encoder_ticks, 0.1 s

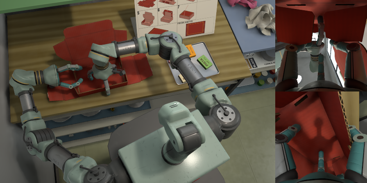R joints 81 9 -89 84 -132 108 112, 492 24 17, -2 2 -100, -34 94 2, 117, tips 0 -68 146, 58 34 147, -55 32 147. L joints 51 27 -30 58 -101 117 -2, 546 121 92, -19 -96 -22, 87 -6 -48, 55, tips 0 35 146, 25 -22 146, -33 -19 147. Torso joints 337. Base. Camera -37 176 1116, 34 -22 -91, -47 -88 4
2971,2145,1041,3008,548,3273,3318,117,0,-68,146,58,34,147,-55,32,147,2628,2351,1703,2703,895,3377,2026,55,0,35,146,25,-22,146,-33,-19,147,337,0,0,2048

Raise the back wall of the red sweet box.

2963,2125,1022,2956,564,3283,3287,128,0,-69,146,58,33,147,-67,39,146,2628,2343,1690,2662,892,3381,1990,64,0,44,147,33,-21,146,-33,-19,147,336,0,0,2048
